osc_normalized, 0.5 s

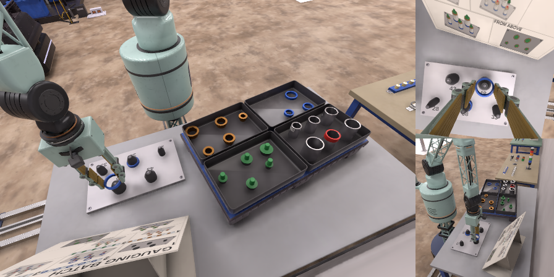R -277 -491 95, 0 0 -100, -100 0 0, 57. Base. Camera -26 -916 666, 16 62 -77, 94 -33 -7

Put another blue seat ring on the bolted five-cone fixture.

[-0.001, 0.002, -0.180, 0.000, 0.000, 0.000, 0.46, 0.000, 0.000, 0.000]
